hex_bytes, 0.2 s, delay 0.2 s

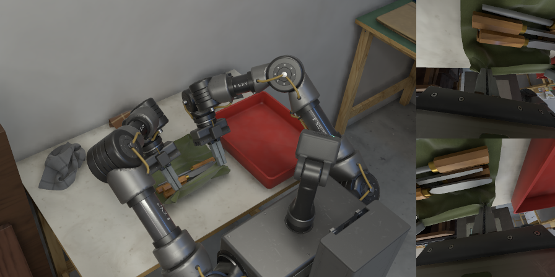R 78 1133 1088, 38 77 -52, 80 1 60, 2. L -55 1132 985, 51 75 -41, 78 -21 59, 2. Base. Camera 1212, 2 69 72, 100 -3 0

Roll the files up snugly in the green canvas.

86A80B7997FA7E27FCFF686181079C8017F1809FFF800800800
